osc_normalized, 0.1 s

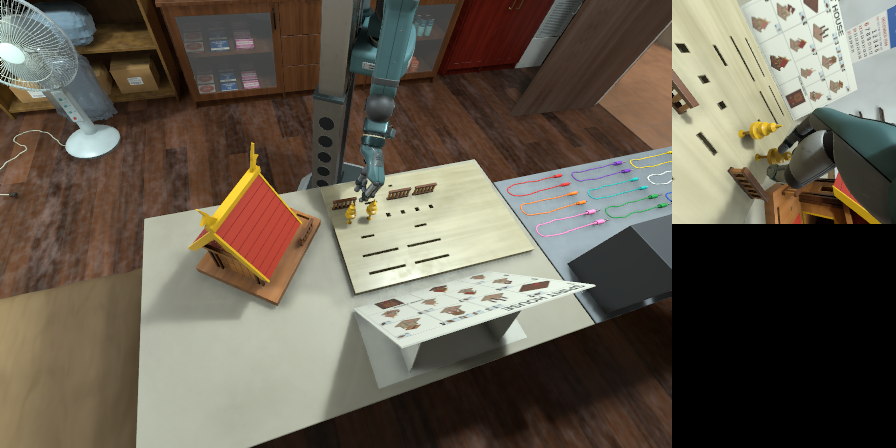R 98 -531 911, -32 -21 -92, 52 -85 1, 12, tips 15 28 124, 15 65 126, 7 43 74. Base. Camera 107 -1094 1588, -6 54 -84, 97 23 8

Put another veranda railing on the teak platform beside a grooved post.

[-0.025, 0.012, -0.050, 0.000, 0.011, -0.007, 0.75, 0.000, 0.000, 0.000, 0.000, 0.000, 0.000, 0.000, 0.000, 0.000, 0.000, 0.000, 0.000]
